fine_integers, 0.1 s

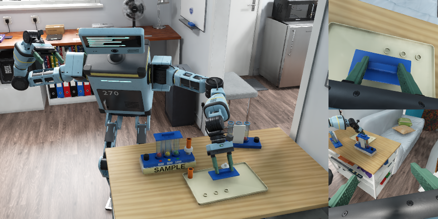R 306 -296 422, 58 70 -42, 81 -53 25, 110. L 666 581 74, 57 23 -79, 36 -93 -1, 59. Base. Camera 1865 409 975, -89 -7 -46, -9 100 1
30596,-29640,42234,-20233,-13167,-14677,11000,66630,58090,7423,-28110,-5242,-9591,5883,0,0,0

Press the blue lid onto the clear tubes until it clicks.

30525,-29641,42259,-20232,-13169,-14682,11000,62648,59526,9994,-28398,-4592,-9666,4580,-4,-2,1
